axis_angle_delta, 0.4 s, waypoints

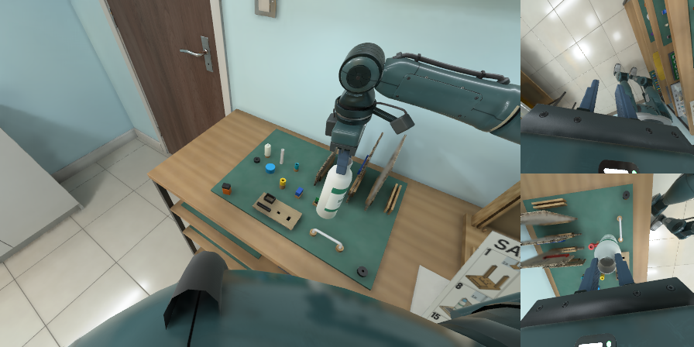R 415 -274 271, -8 -11 -99, -76 65 -1, 28. L 308 350 415, 0 0 -100, 0 -100 0, 31. Base. Head -12 48. Camera 106 -16 634, 65 -14 -74, -21 -98 0

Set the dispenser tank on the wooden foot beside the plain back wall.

right position: -4.3 -6.4 -0.2; rotation: 0.01 0.01 -1.00 16.9; gripper: 2.2
left position: 0.0 0.0 0.0
base: 0.0 0.0 0.0
